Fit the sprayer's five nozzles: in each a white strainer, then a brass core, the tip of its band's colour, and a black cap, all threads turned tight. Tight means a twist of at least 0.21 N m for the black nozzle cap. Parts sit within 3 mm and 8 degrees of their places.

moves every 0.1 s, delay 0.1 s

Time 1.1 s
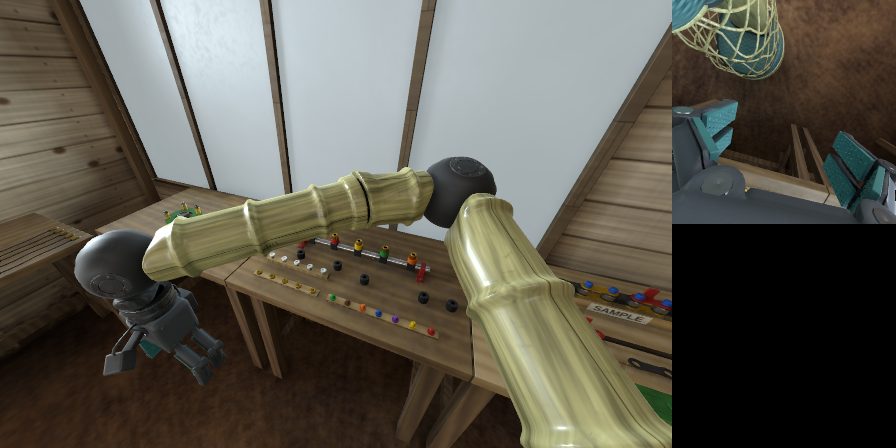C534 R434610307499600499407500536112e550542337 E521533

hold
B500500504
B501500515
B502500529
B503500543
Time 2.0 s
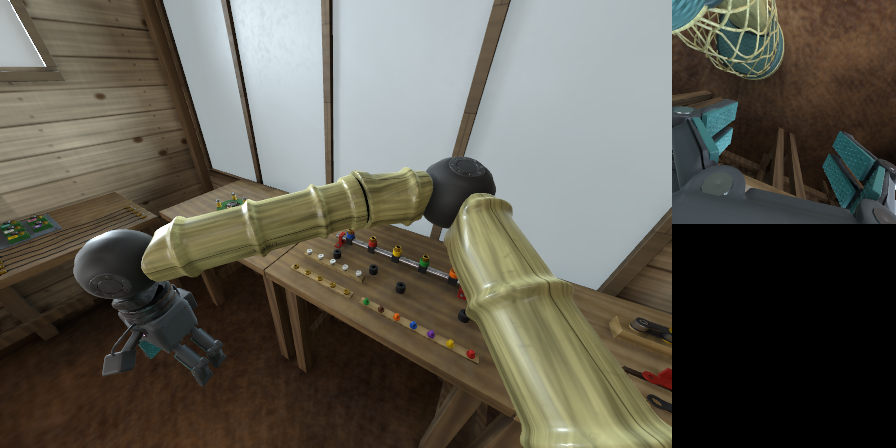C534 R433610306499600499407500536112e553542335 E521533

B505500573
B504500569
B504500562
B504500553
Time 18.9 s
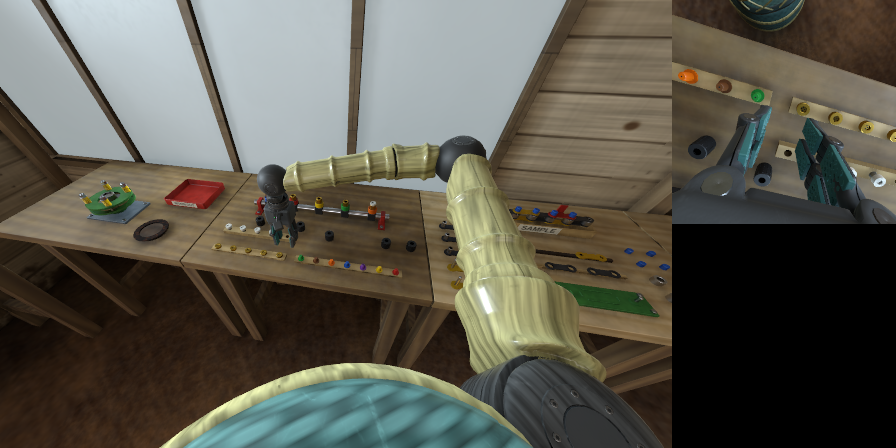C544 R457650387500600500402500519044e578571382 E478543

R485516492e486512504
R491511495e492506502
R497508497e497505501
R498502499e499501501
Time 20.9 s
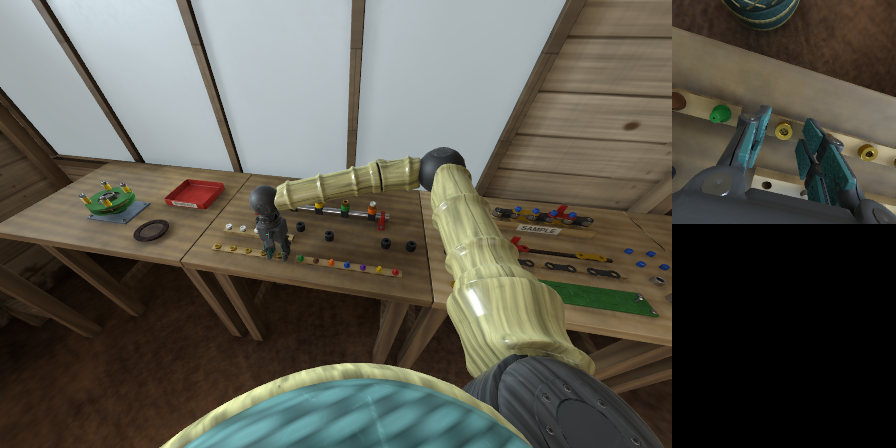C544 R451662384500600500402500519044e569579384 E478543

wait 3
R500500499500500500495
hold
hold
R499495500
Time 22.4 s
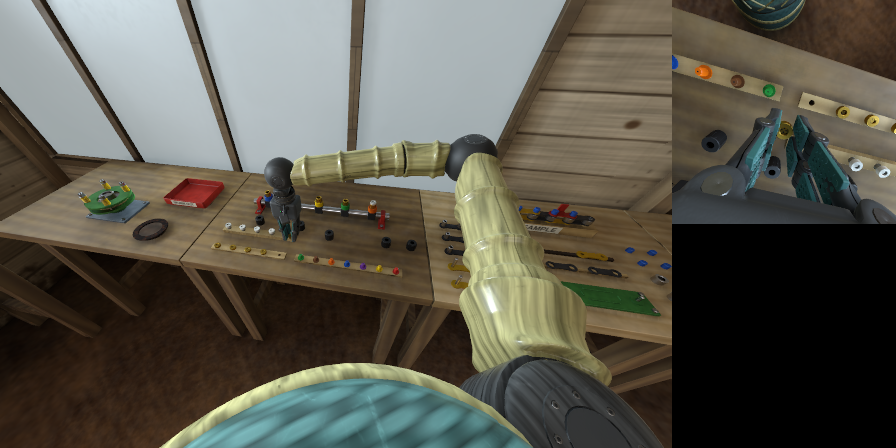C544 R466643392499600500402499519019e585569380 E478543

R542483522
R542485524e534498487
R543488524e534500486
R544490524e532498485
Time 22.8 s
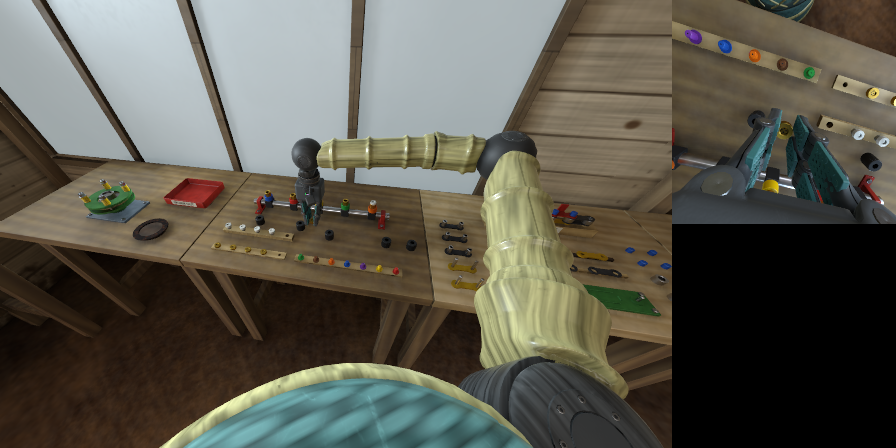C544 R484635402499600500402499519019e602566374 E478543

R543491523e532500484
R543492523
R544494524
R544496525
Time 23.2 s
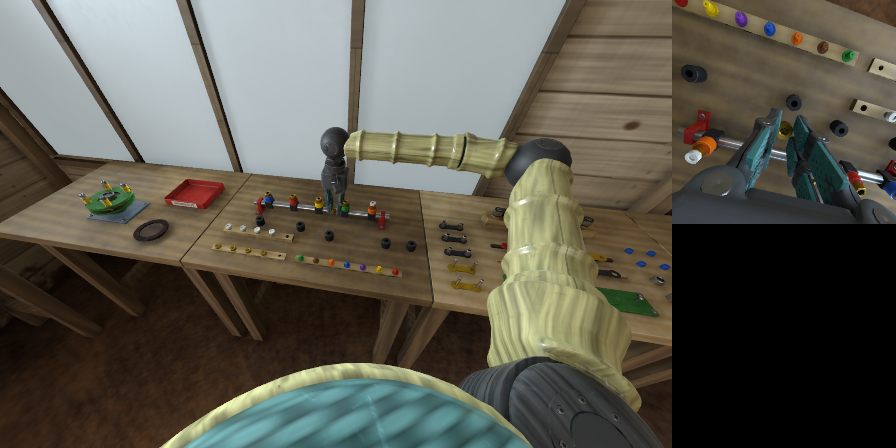C544 R504632412499600500402499519019e616567367 E478543

R544498524
R544501524e523507485
R543503523
R537506520
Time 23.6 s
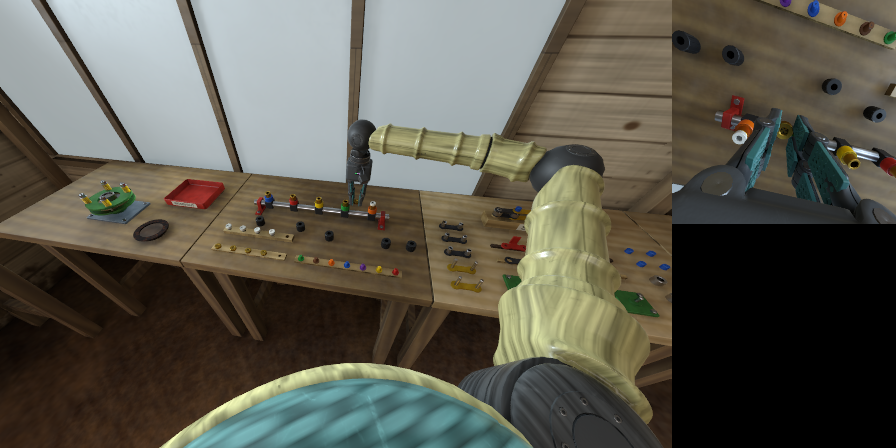C544 R524631423499600500402499519019e627568360 E478543

R529507516
R519507511
R511506507
R505504503
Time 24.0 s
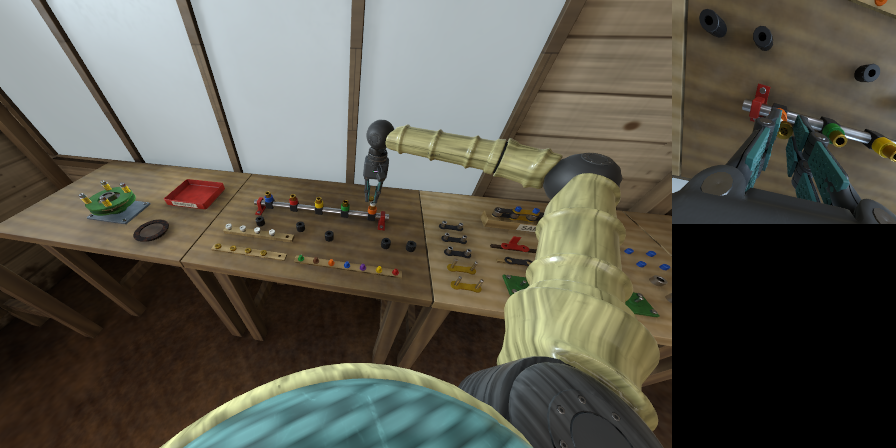C544 R537634431500600500402500519019e632569356 E478543

R502502501
hold
hold
hold
hold
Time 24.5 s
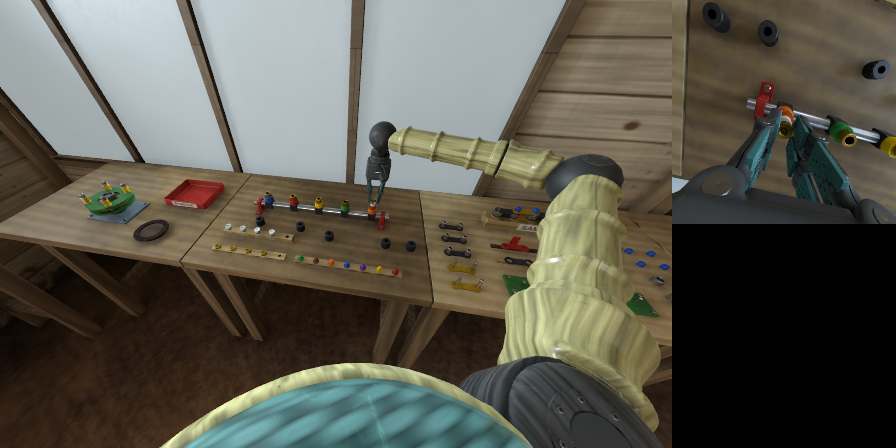C544 R539636432500600500402500519019e633570356 E478543

hold
R500503500
R500506500500499500500
R499507500
R499506500
R499504499
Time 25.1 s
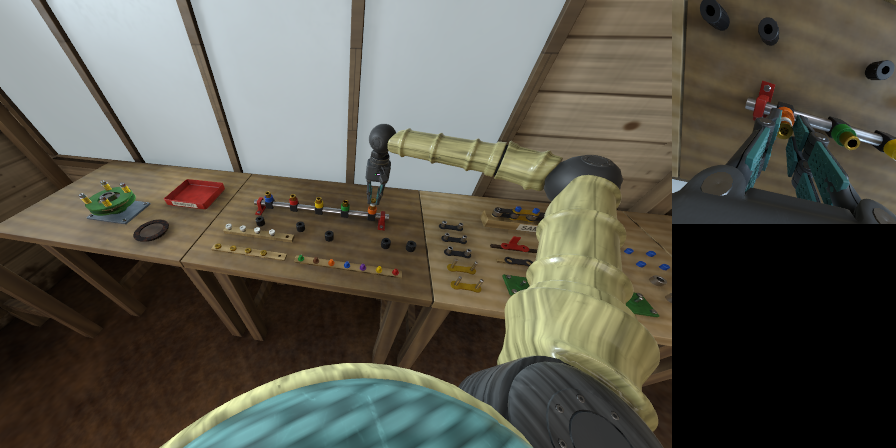C544 R539638432500600500402500518019e632570356 E478543

R499502499
hold
R500501500
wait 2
R500500500500500500525
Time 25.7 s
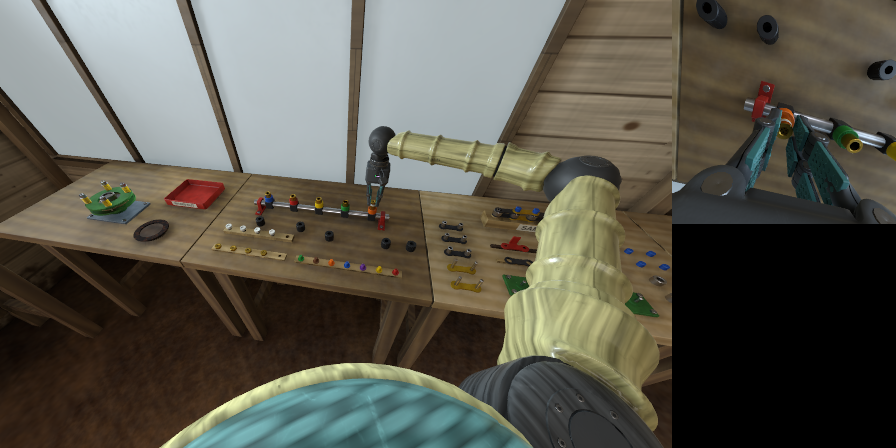C544 R539640432500600500402500518019e633571356 E478543

R500499500
hold
R499497499
R499494499
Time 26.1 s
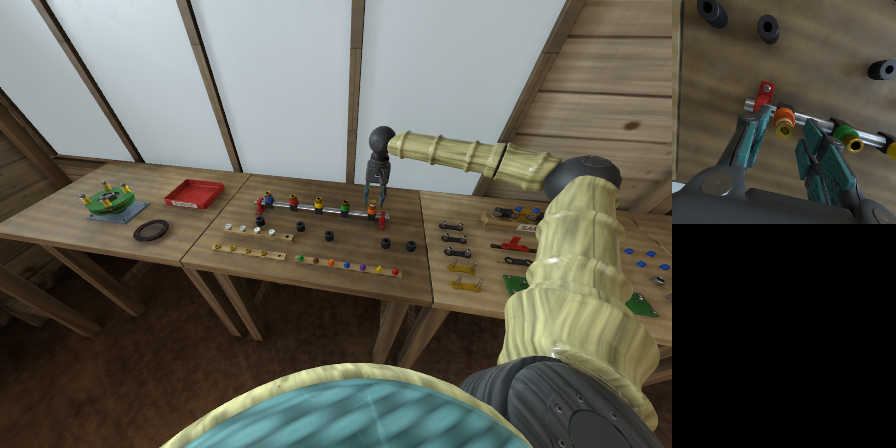C544 R539639432500600500402500518044e632571356 E478543

R498489498
R491485488
R483483476
R476487465e501498499
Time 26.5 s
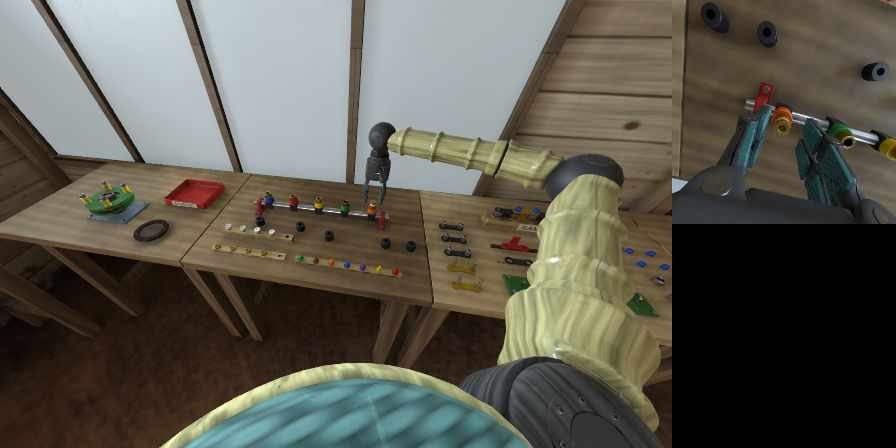C544 R538635430500600500402500518044e633569356 E478543

R471493459e497499502
R469501457e495501504
R468505457
R468510456
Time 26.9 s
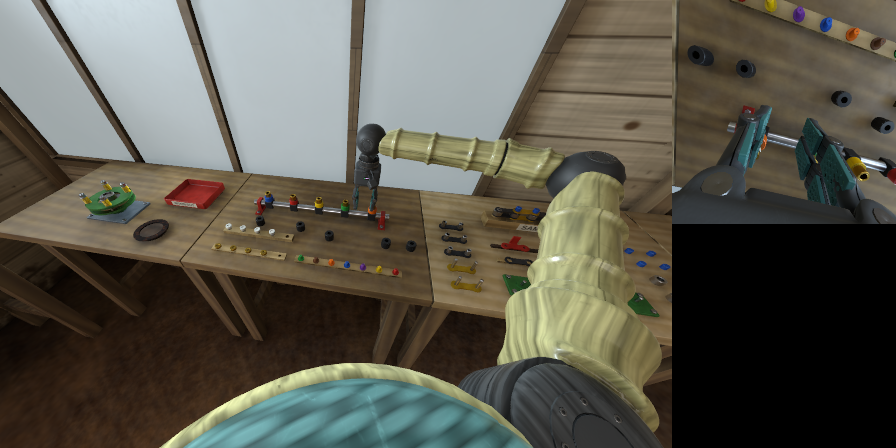C544 R526632413500600501402500518044e632568356 E478543

R469512457
R470515458
R470518459e483507512
R471523461
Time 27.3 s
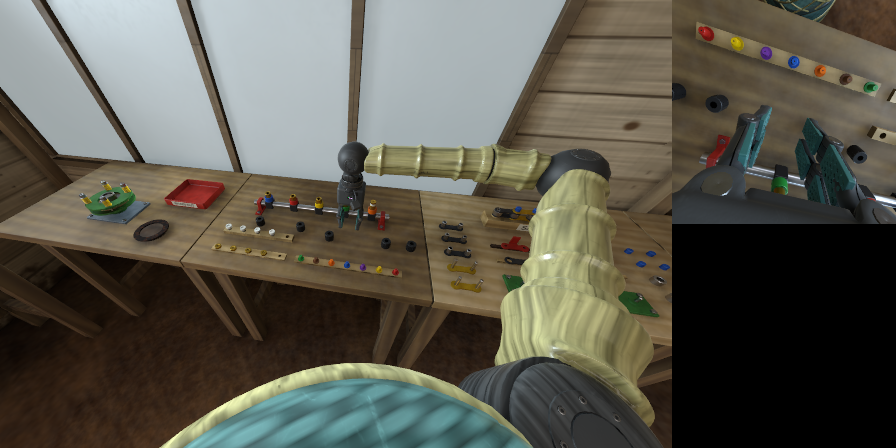C544 R512637395500600501402500518044e627569360 E478543

R473526464
R479525470
R484524478
R490520487
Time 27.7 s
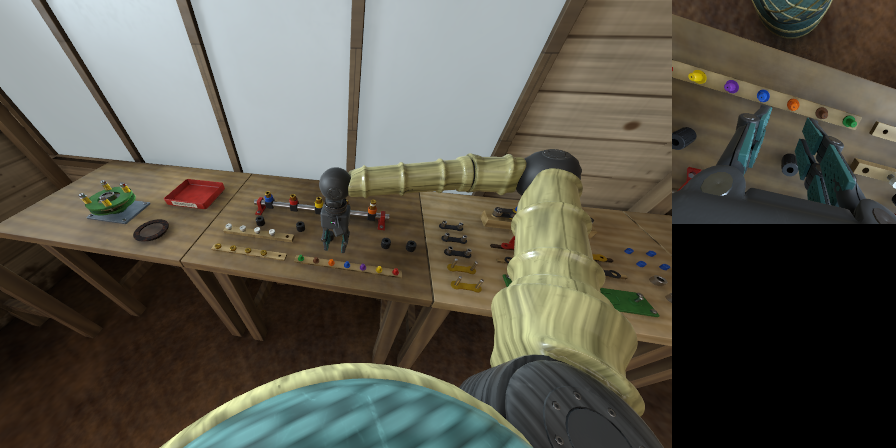C544 R501647379500600500402500518044e620572366 E478543

R494514492
R498508496
R499503498
R499501500
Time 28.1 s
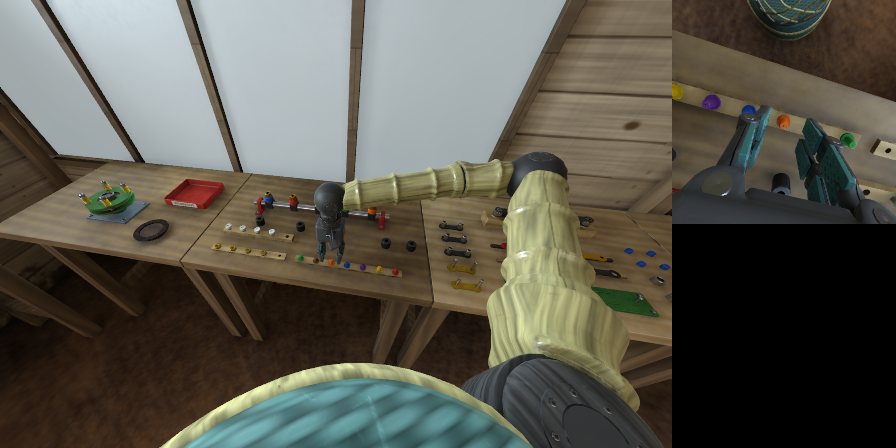C544 R498654375500600500402500518044e616574367 E478543

hold
R500500500
hold
hold
hold
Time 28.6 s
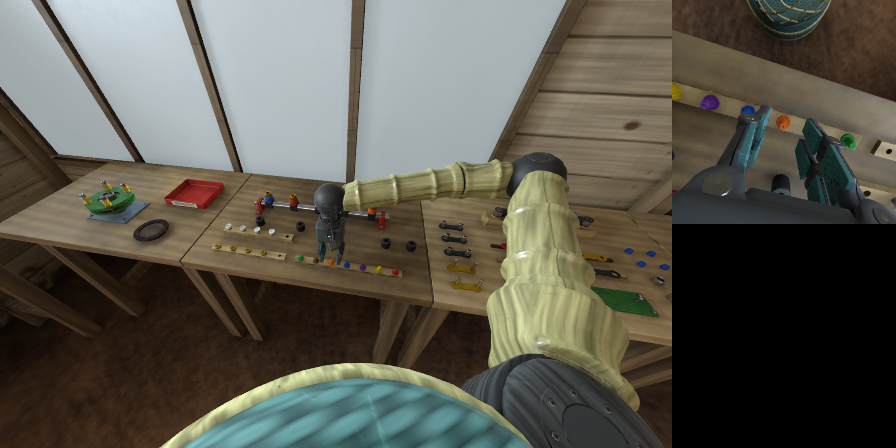C544 R498655375500600500402500518044e616574367 E478543

R500502500
R500505501e500506500
R500508501
R500510500
R500510499
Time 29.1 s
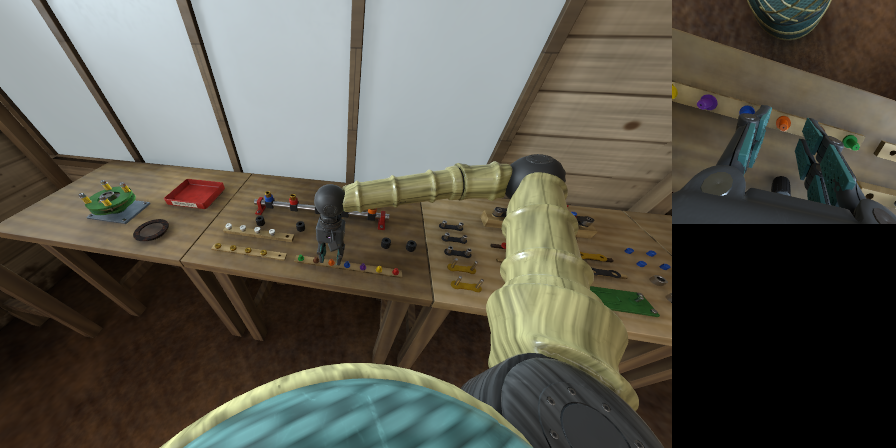C544 R498656376500600500402500518044e616576367 E478543

R500510499
R500507500
hold
R499500500
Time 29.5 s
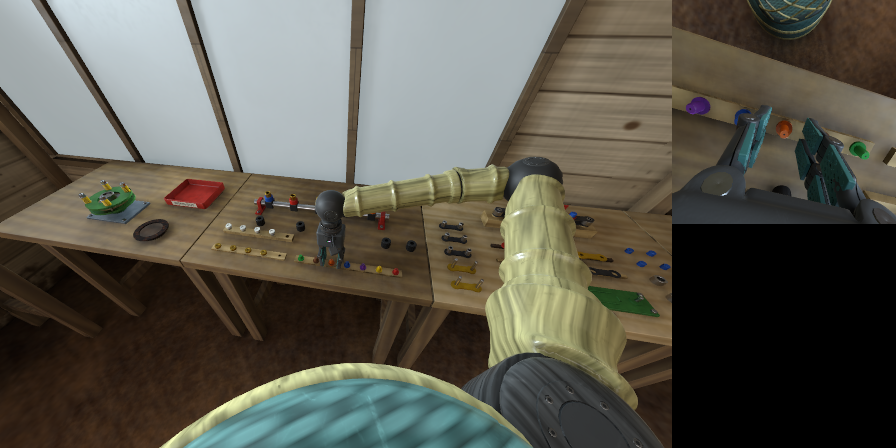C544 R498661375500600500402500518044e616577368 E478543

R499500500500501500463
hold
hold
hold
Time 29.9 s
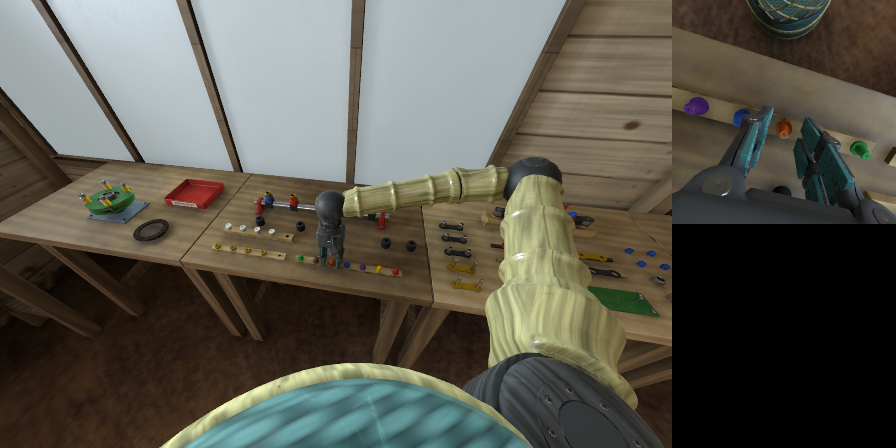C544 R498661376500600500402500519030e616577368 E478543

hold
hold
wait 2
R500494499
R501487500
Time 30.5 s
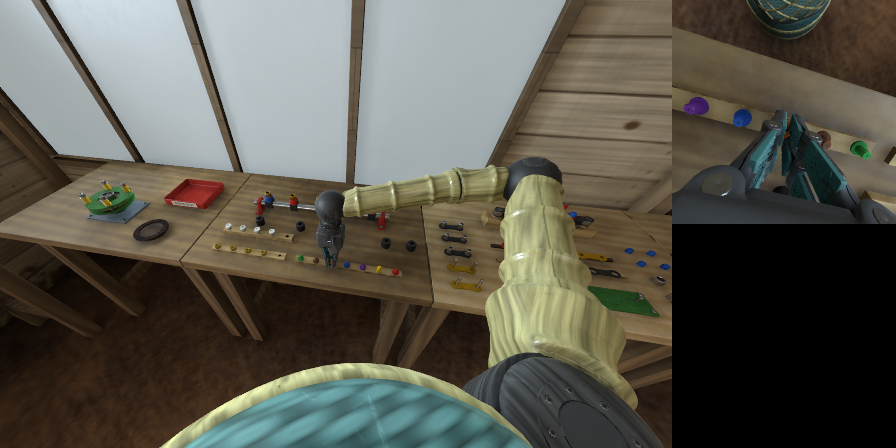C544 R498661376500600500402500519007e616577368 E478543

R504476505
R508467511e509488494
R515462520e515487490
R521461528e517486488
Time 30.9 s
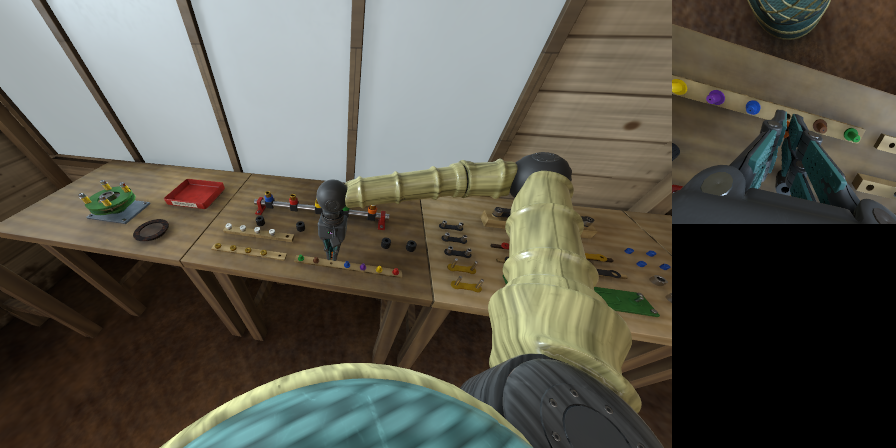C544 R500651378499600500402499519007e619573366 E478543

R524464534e517490488
R526469537
R529476540
R530480542
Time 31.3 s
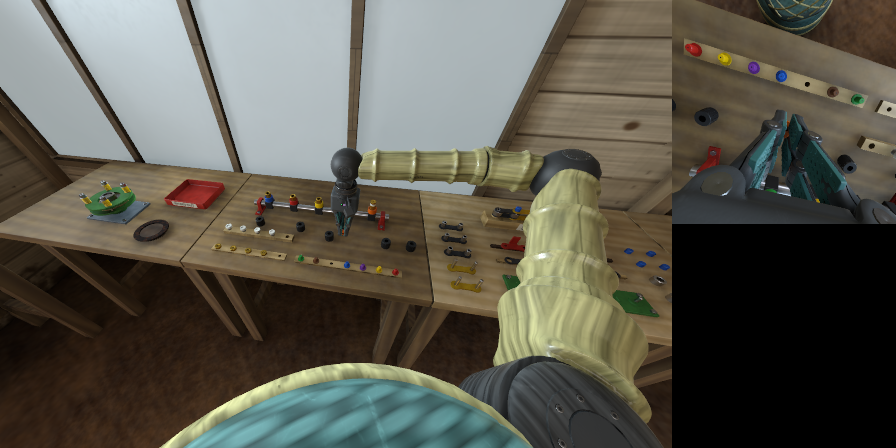C544 R511636392499600500402499519007e627569361 E478543

R531485543
R531489543
R531493544e505502496
R531497544e504504497
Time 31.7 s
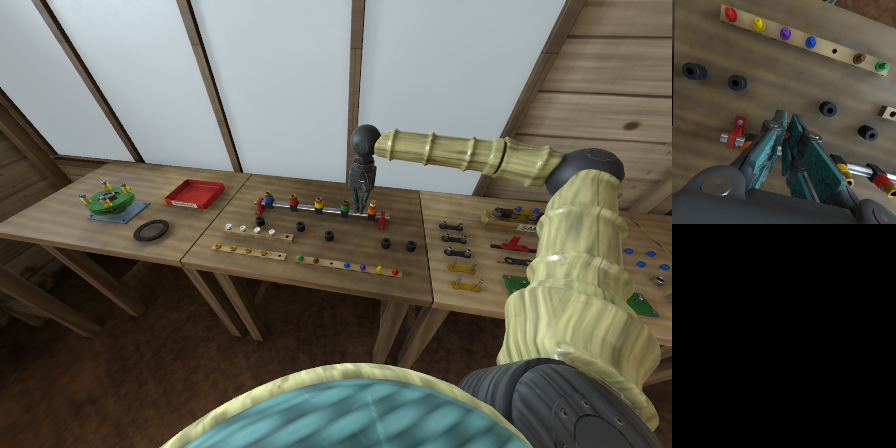C544 R524629411499600499402499519007e632567356 E478543

R527503538
R521507530
R513508520
R507508512
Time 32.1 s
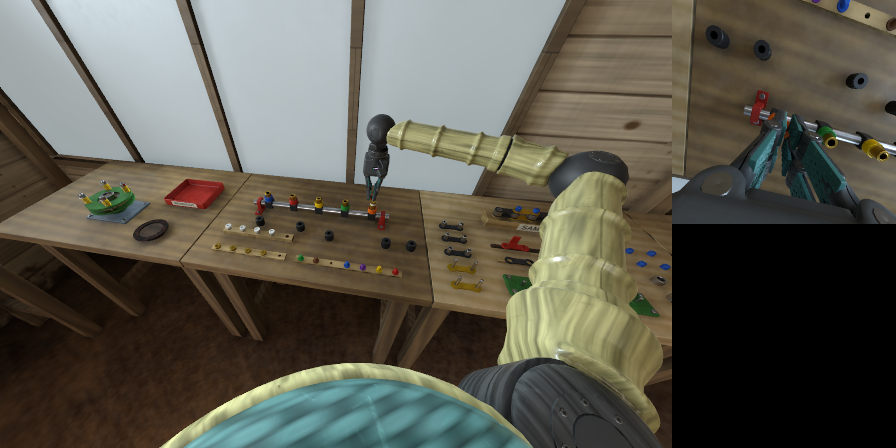C544 R537630428499600499402499519007e633568355 E478543

R503506506
R501504502
hold
hold
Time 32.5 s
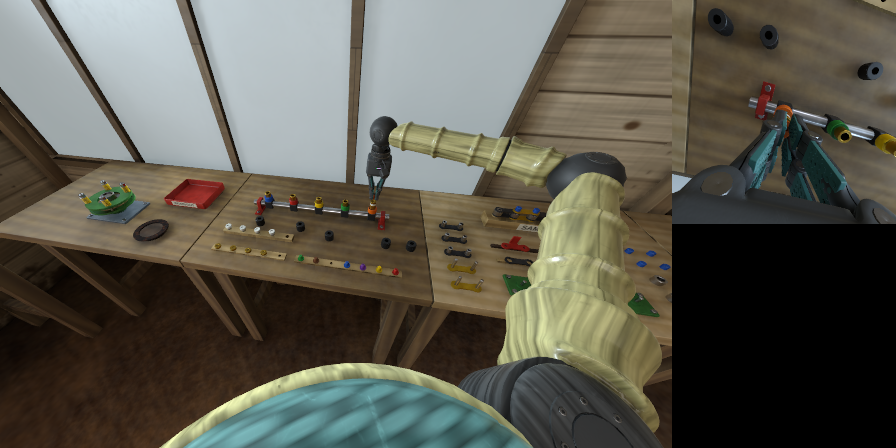C544 R539632432500600500402500519007e633569356 E478543

hold
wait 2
R499503500
R499506500
R499507500
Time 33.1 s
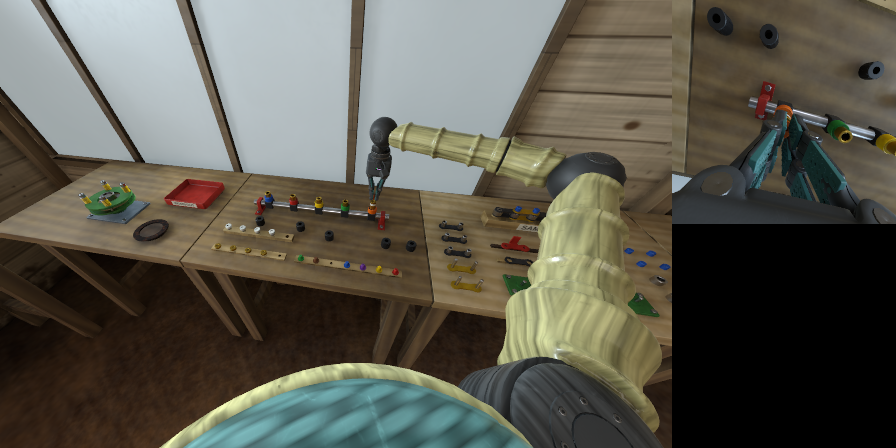C544 R539633432500600500402500519007e633569356 E478543

R499506500
R499504499
R500503499
hold
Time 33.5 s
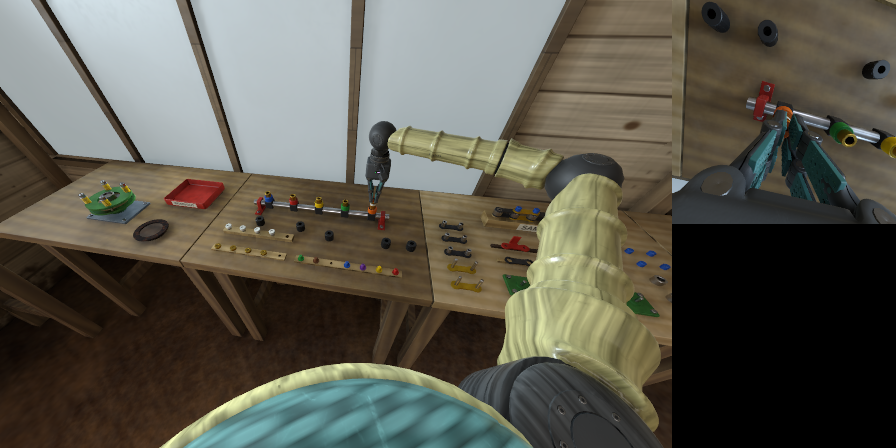C544 R539636432500600500402500519007e632569356 E478543

hold
R499501500
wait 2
R499500500500499500537
R499499500
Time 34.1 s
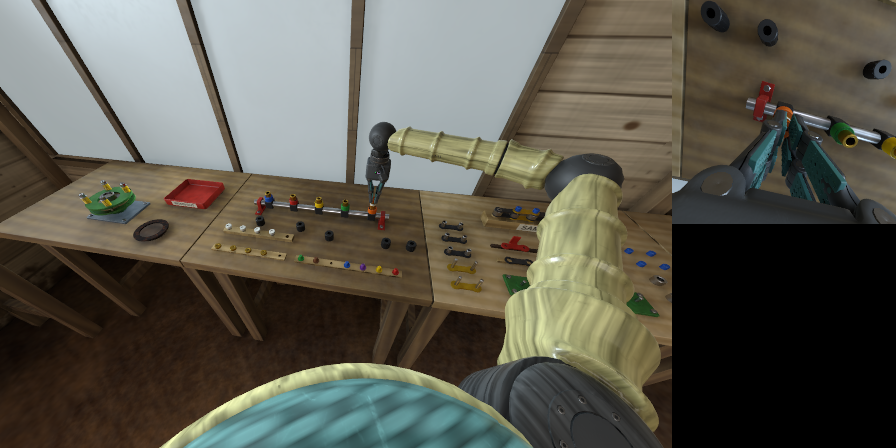C544 R539636432500600500402500519007e633570356 E478543

hold
R500497499
R500491499
R501484498
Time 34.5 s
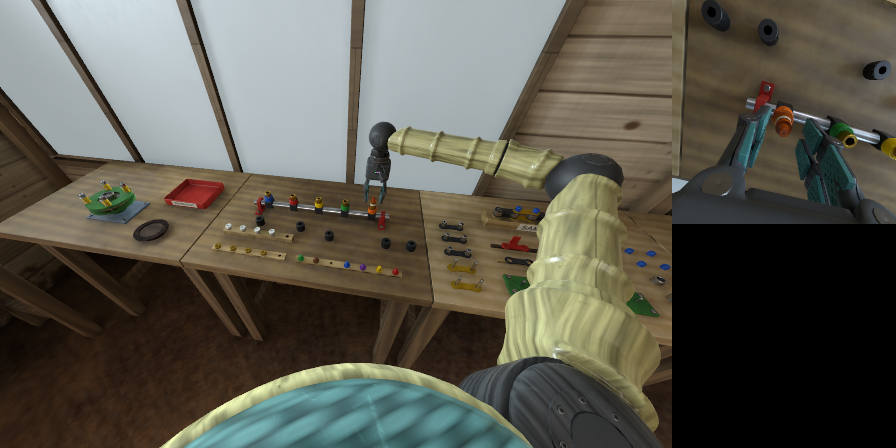C544 R539636432500600500402500518044e633569356 E478543

R507480490
R515481480
R525489470
R530499465e532508470
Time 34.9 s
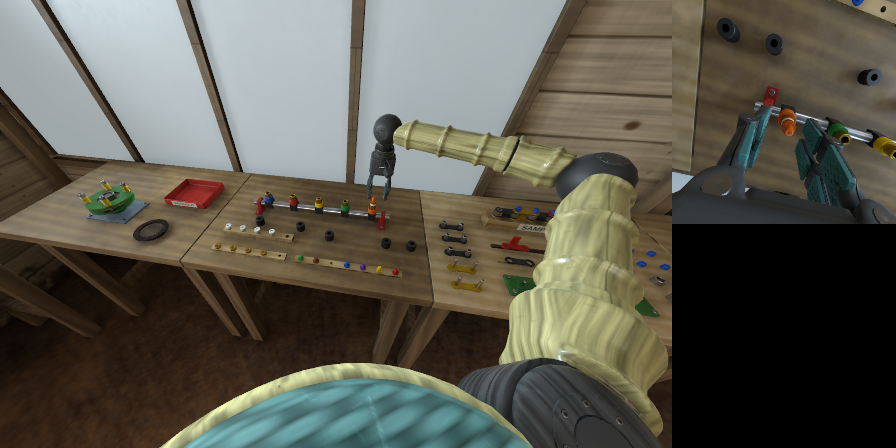C544 R543629428500600500402500518044e637567352 E478543

R531508463
R531514463
R530519464
R528524466
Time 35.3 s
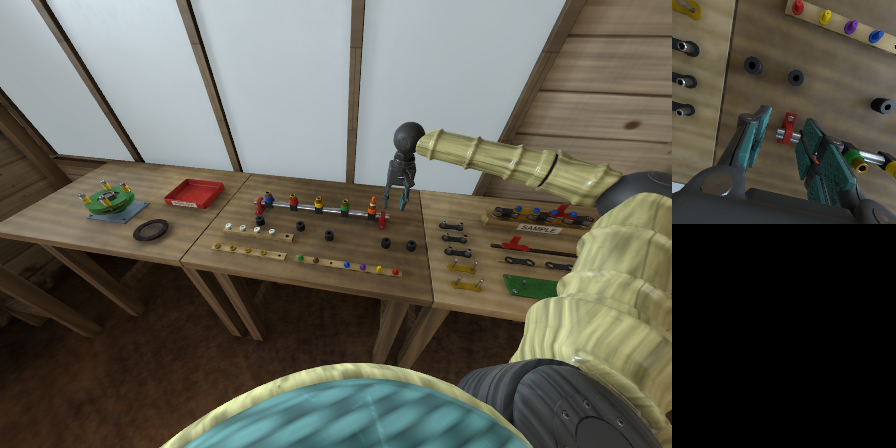C544 R556631412500600501402499518044e651571338 E478543

R526528469
R524532473
R518531479
R512527485
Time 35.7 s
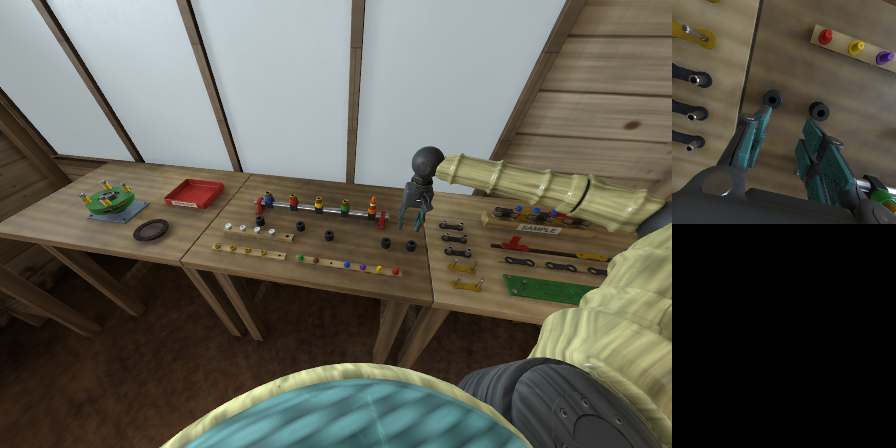C544 R568643399500600500402499518044e662575324 E478543

R506520491
R503514495
R501507498
R500503499
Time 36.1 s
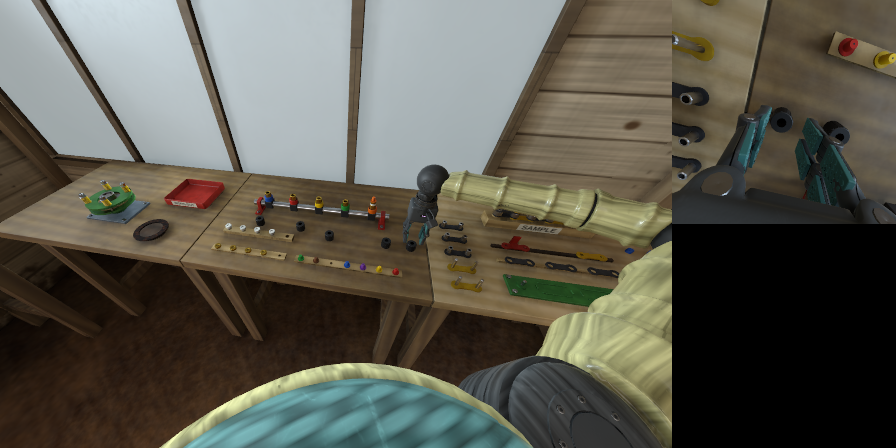C544 R572652394500600500402500518044e664577319 E478543

hold
hold
R499500500
hold
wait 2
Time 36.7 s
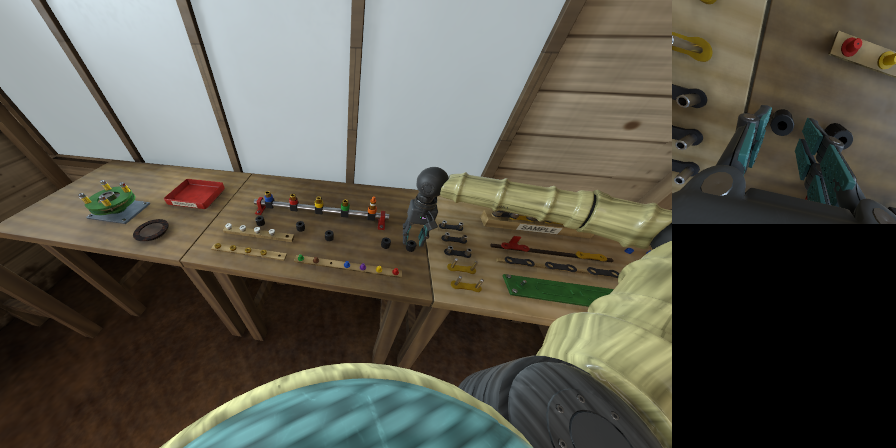C544 R572653394500600500402500518044e664577319 E478543

R500502500
R501506500
R501510501
R500512501
R499513500
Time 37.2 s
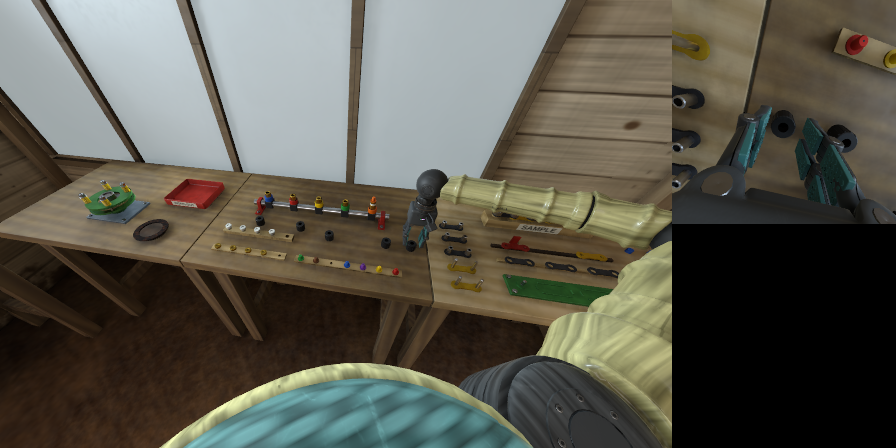C544 R572656394500600500402500518044e664577319 E478543

R499513499
R500509499
R500504499
hold
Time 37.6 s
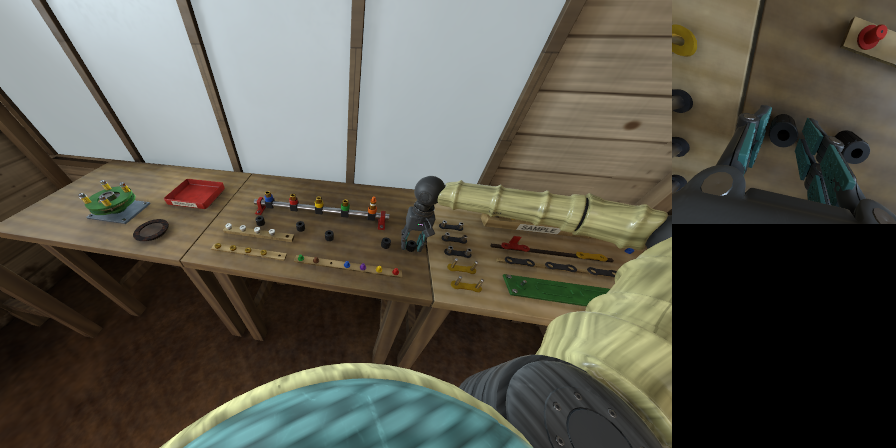C544 R572661394500600500402500518044e664578320 E478543

R499500500
R499500500500501500478
hold
hold
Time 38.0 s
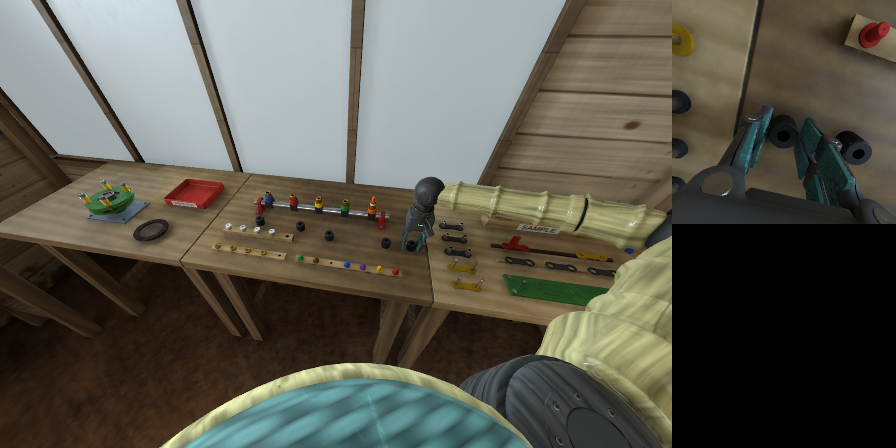C544 R572662394500600500402500519032e664578320 E478543

hold
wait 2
R500493499
R499484500500499499500
R496473503500496499500
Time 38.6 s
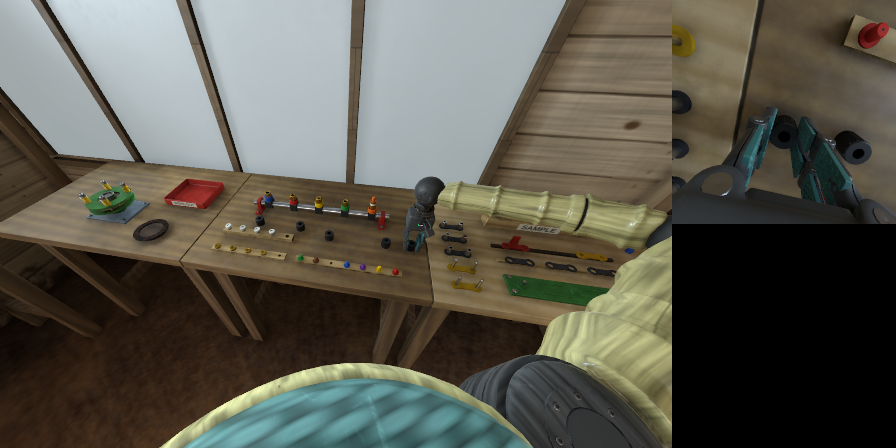C544 R572661394500600500402500519030e664578320 E478543

R492464507500493500500
R488457512500491500500
R483454518500491500500
R478457524500491499500e483491527
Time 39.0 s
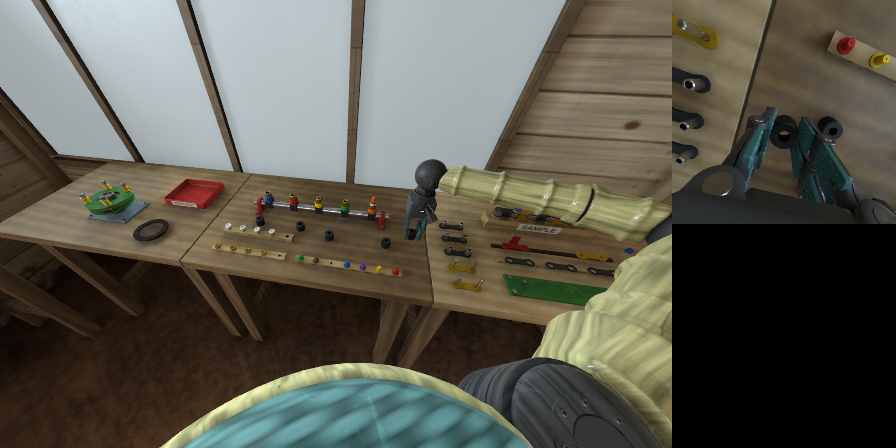C544 R569646397500600500400500509030e662576322 E478543

R474461529500491499500e478490532
R471468533500491500500e474491535
R468473535500491500500e471489536
R466481537501491500500
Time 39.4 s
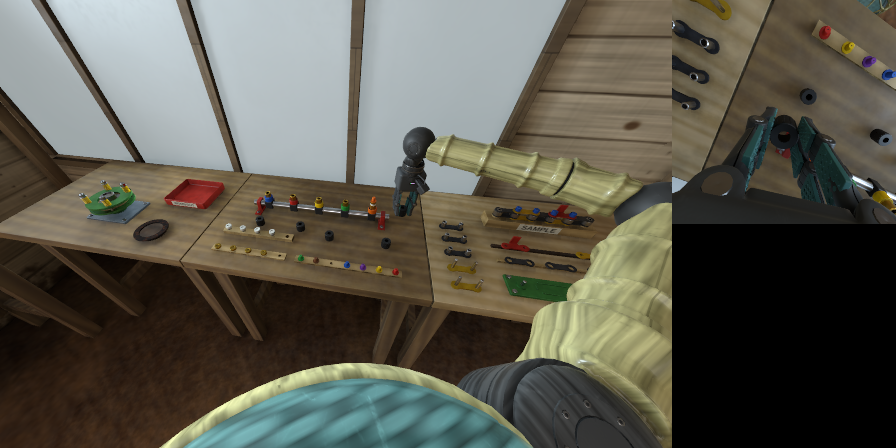C544 R558630410500600500400500496030e653572336 E478543

R465487538501491500500
R469496534501491500500
R475503528501492500500
R484508518501492500500
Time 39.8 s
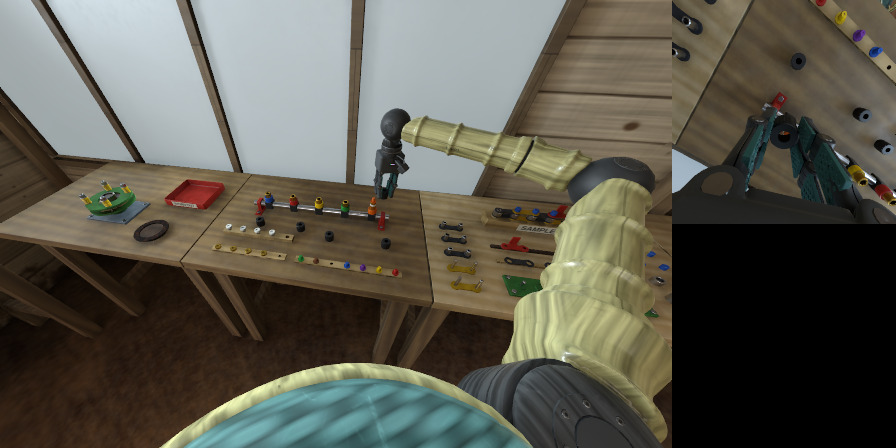C544 R544625426500600499402500482030e638568351 E478543

R491509510501492500500
R496506504501494500500
R497503501501496500500
R499501500
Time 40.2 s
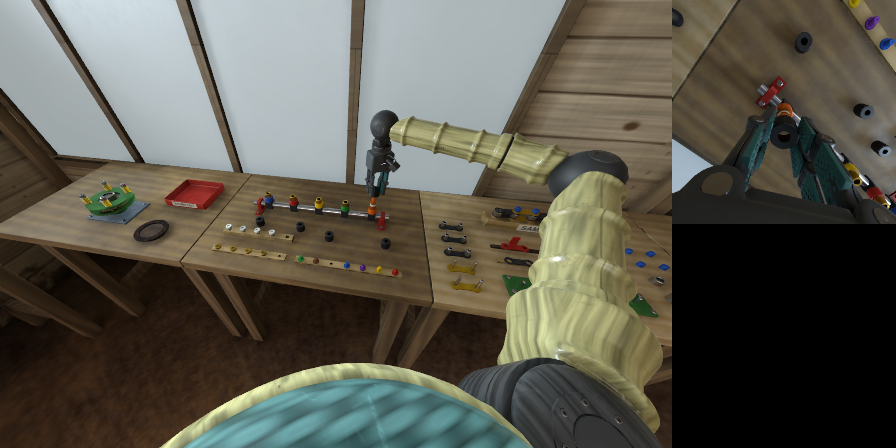C544 R539628432500600500404500471030e633567356 E478543

hold
R500500500
hold
R499500499
hold
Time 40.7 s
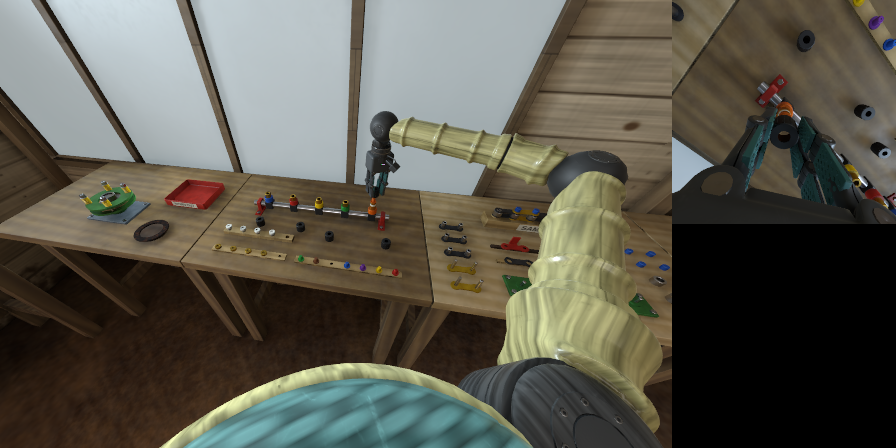C544 R539628432500600500405500470030e633568356 E478543

hold
hold
R499505500
R499511500
R500514499
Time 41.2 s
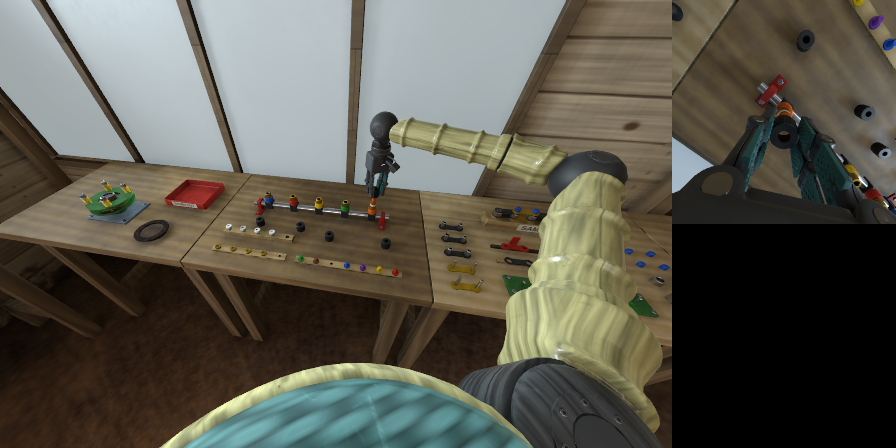C544 R539629432500600500405500470030e633568356 E478543

R500515499
R500515500
R499514500e498508502
R499511500
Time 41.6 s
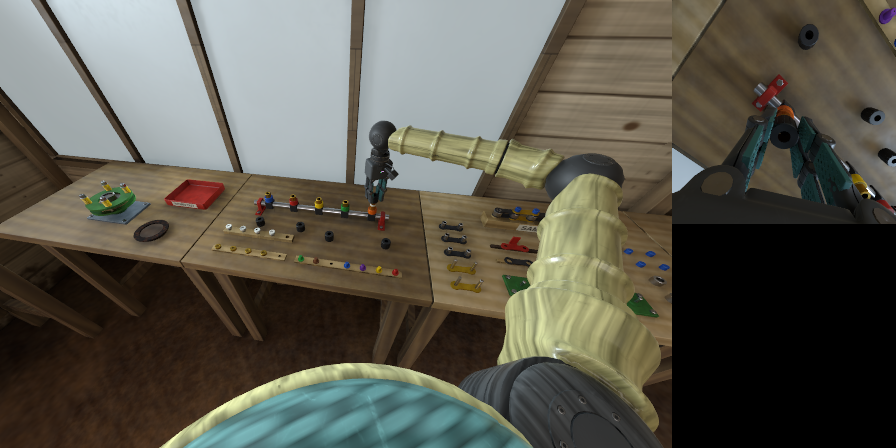C544 R539636432500600500405500470030e632570356 E478543

R499509499
R499505499
R499503499
hold
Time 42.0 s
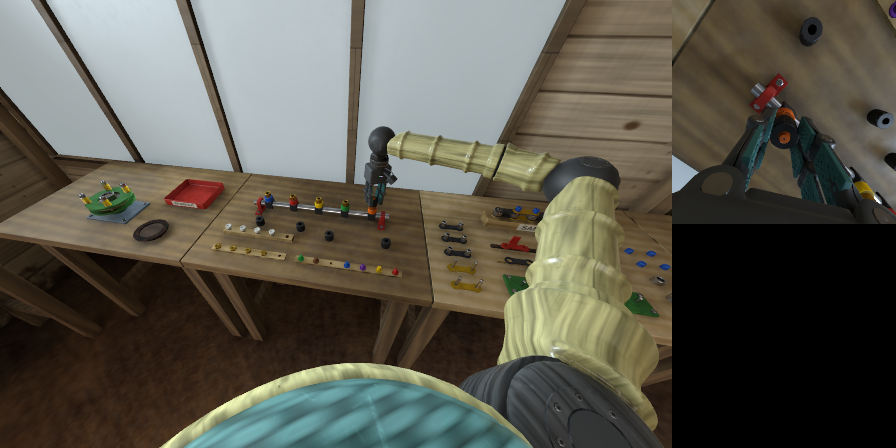C544 R539640432500600500405500470030e632571356 E478543

R499500499500500500500
hold
hold
R499501499500509500504
R499501499500521500500
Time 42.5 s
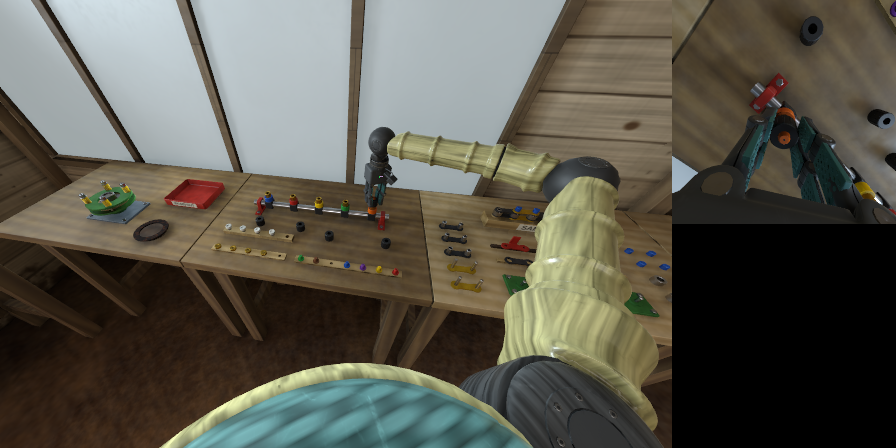C544 R539640432500600500405500470030e632571356 E478543

R499501499499534500500
R499501499499545501500
R499501499500550501500e500501500
R499501499500551501500
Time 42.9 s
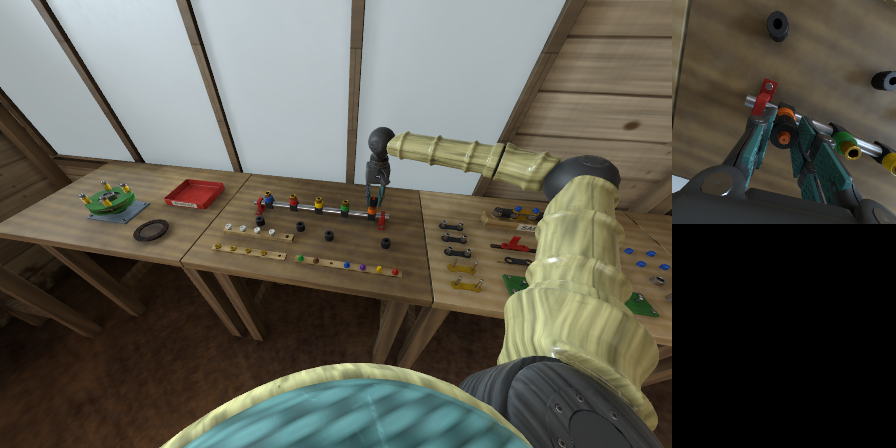C544 R539640432500600500401500517030e632570356 E478543

R499501499500551501500
R499501499500551501500e500501500
R499501499500551501500
R499501499500551501500
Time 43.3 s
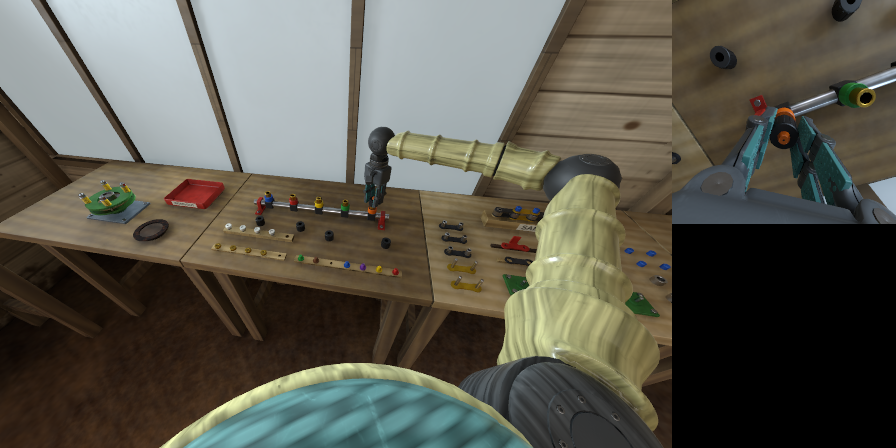C544 R539640432501600500440500580030e632570357 E478543

R499501499500550501500e502504499
R499501499500550501500
R499501499500551501500
R499501499500551501500
